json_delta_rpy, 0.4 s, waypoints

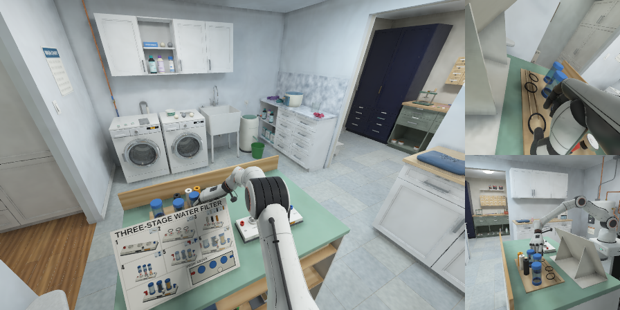R 726 135 901, -7 17 -98, 29 95 15, 32, tips 22 30 158, 22 103 160, 9 62 105, -14 57 94, -30 56 85. Base. Camera 33 139 1644, 86 -18 -48, -20 -98 0

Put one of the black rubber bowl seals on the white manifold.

{"arm": {"position": {"x": 2.8, "y": -0.7, "z": -26.8}, "rotation": {"roll": 0.1, "pitch": -1.3, "yaw": -0.3}, "thumb": {"thumb_x": 0.0, "thumb_y": 0.1, "thumb_z": 0.0}, "index": {"index_x": -0.3, "index_y": 0.1, "index_z": 0.0}, "middle": {"middle_x": 0.0, "middle_y": 0.0, "middle_z": 0.1}, "ring": {"ring_x": 0.0, "ring_y": 0.0, "ring_z": 0.1}, "little": {"little_x": 0.5, "little_y": 0.7, "little_z": -0.5}}, "base": {"forward": 0.0, "left": 0.1, "turn_left": 0.0}}
